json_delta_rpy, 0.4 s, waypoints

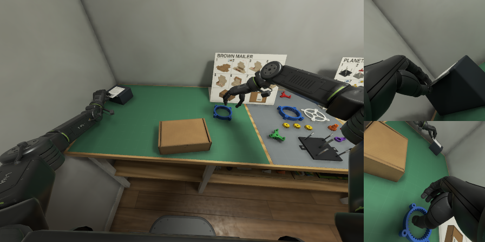R 611 -227 139, 1 2 -100, 35 94 3, 39, tips 13 13 104, 17 65 105, 3 65 105, -10 66 102, -23 68 92. L 742 479 80, 81 12 -57, -57 -8 -82, 2, tips 13 -31 106, 18 -45 106, 4 -47 106, -11 -45 103, -24 -44 92. Base. Head 2 47. Camera 133 3 526, 68 2 -73, 4 -100 0

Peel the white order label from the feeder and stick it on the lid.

{"right": {"position": {"x": 0.0, "y": 0.3, "z": 0.0}, "thumb": {"thumb_x": 0.1, "thumb_y": -0.3, "thumb_z": 0.0}, "index": {"index_x": 0.0, "index_y": 0.1, "index_z": 0.0}, "middle": {"middle_x": 0.0, "middle_y": -0.1, "middle_z": 0.0}, "ring": {"ring_x": 0.0, "ring_y": -0.2, "ring_z": 0.0}, "little": {"little_x": 0.1, "little_y": -0.1, "little_z": -0.6}}, "left": {"position": {"x": -0.1, "y": 0.7, "z": 8.1}, "rotation": {"roll": -0.1, "pitch": 0.1, "yaw": 0.0}, "grip": 0.00, "thumb": {"thumb_x": 2.1, "thumb_y": -21.0, "thumb_z": -9.6}, "index": {"index_x": -1.0, "index_y": 8.0, "index_z": -5.0}, "middle": {"middle_x": 0.0, "middle_y": 5.0, "middle_z": -3.0}, "ring": {"ring_x": 1.0, "ring_y": 4.0, "ring_z": -2.0}, "little": {"little_x": 0.1, "little_y": 1.5, "little_z": -0.1}}, "base": {"forward": 0.1, "left": 0.0, "turn_left": 0.0}}
